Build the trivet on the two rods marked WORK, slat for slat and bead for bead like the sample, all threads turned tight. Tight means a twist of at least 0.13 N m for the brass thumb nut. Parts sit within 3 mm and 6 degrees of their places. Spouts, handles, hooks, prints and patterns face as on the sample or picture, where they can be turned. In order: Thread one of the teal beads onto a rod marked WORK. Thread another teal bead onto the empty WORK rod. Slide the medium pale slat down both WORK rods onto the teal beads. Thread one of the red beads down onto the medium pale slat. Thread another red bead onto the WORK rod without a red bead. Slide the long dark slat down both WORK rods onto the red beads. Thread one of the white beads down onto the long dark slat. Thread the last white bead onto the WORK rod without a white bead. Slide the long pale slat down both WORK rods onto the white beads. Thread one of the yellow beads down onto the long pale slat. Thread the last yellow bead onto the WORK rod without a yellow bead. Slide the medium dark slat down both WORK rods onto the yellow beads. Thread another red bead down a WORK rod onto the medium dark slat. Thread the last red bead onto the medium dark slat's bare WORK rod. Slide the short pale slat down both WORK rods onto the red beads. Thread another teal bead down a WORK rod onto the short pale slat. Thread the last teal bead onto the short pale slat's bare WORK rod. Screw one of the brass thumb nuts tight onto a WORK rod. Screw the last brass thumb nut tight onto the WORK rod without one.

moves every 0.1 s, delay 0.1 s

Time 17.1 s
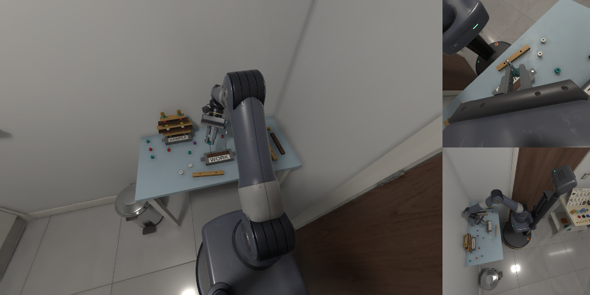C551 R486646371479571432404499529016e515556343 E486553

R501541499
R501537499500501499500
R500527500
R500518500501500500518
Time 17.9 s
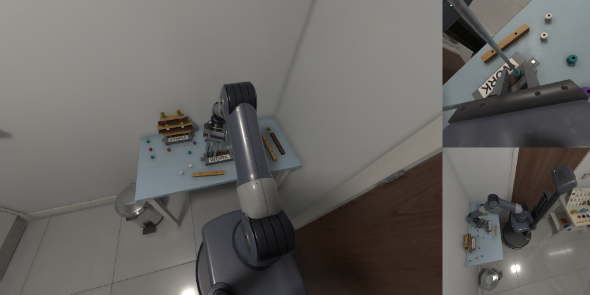C551 R486667371479571433404500529034e513568351 E486553

hold
R502491508500501500500
R503483517500502500500
R498482521500506500500
R492485522500511500500
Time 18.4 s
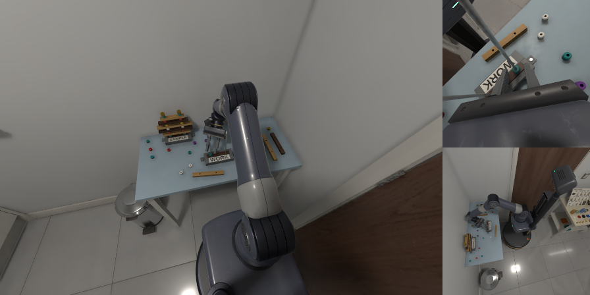C551 R486663375478571433405500531034e514568351 E486553

R486491520500515501500
R481496516500517501500
R476499512500517500500
R472500508500517500500
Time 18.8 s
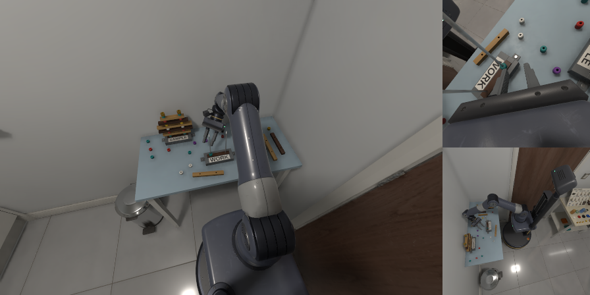C551 R479659385463571440415500552034e515570352 E486553

R466500501500517500500
R461500494500515500500
R462502486500509500500
R468506481501504500500
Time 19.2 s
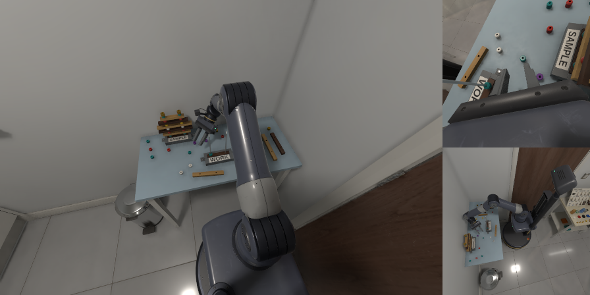C551 R465659385451571449428500569034e511567350 E486553

R480510485
R491512492
R498509496
hold
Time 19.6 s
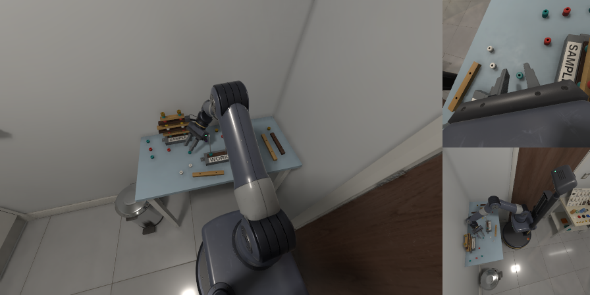C551 R455664379449571451430500572034e506567348 E486553

hold
R501499500
R501501500
R501509500
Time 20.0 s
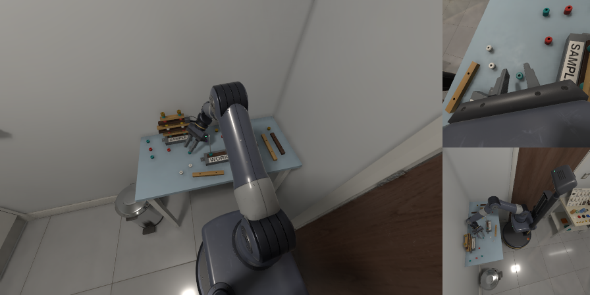C551 R455665379449571451430499572034e506567348 E486553

R500517500
R500519499
R500516499
R501509499
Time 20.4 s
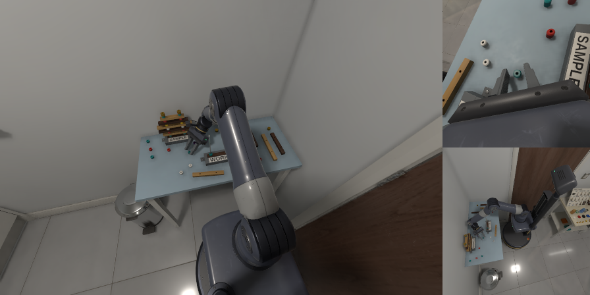C551 R455673379449571451430500572034e505572351 E486553

hold
hold
R501499500500500501466
hold
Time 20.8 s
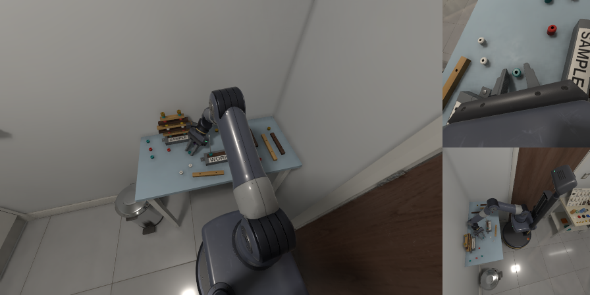C551 R455673379449571451430499572034e505573351 E486553

R500499499500500500500
R500499499
hold
hold
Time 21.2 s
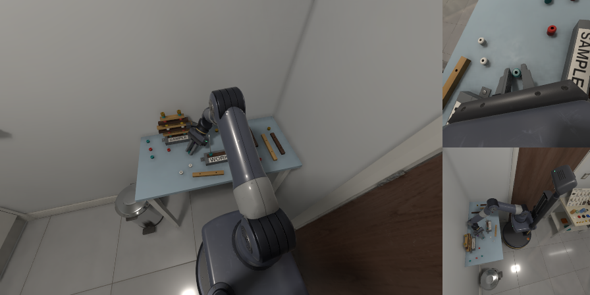C551 R455673379449571451430499572018e505573351 E486553

hold
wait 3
R504487501
R508475503500501500500
R516469506500504500500
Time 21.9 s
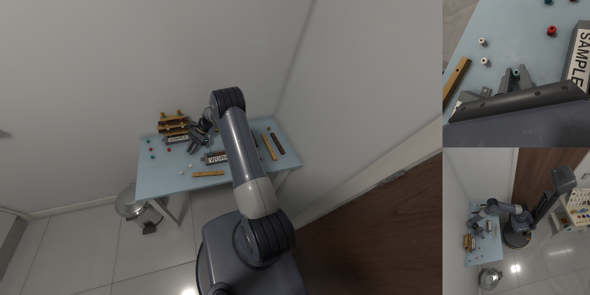C551 R456670380449571451431499572016e507569350 E486553

R525467509500505500500
R533464511500506500500
R536464510500507500500
R537464507500508500500
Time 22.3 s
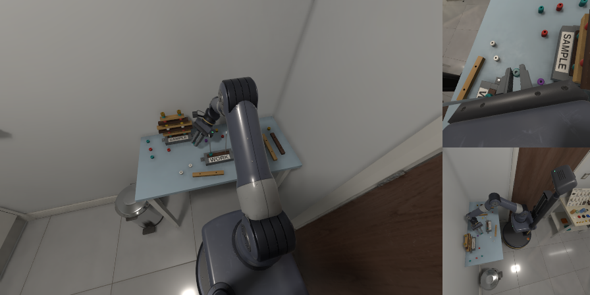C551 R468655384445571456437499578016e516559346 E486553

R538463504499508500500
R537463499499507500500
R537463495500508500500
R536463490500508500500
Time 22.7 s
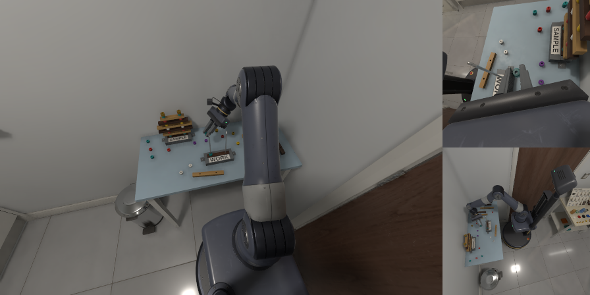C551 R482641385440571462446499584016e524551340 E486553

R535465486500507500500
R532469484500506500500
R529474484500506500500
R521488487500505500500
